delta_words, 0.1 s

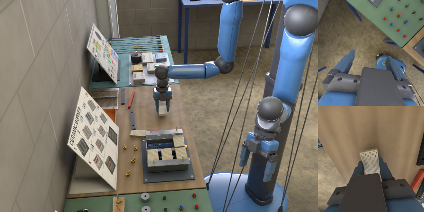R -3 984 1436, 0 100 0, -100 0 -10, 45. L 307 791 779, -15 96 -26, -54 14 83, 94. Base. Camera 1841, -1 56 83, 100 2 0

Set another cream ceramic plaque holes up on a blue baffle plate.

R right 1 up 32 near 32 tipaway 0 close 10 L right 0 B500500500
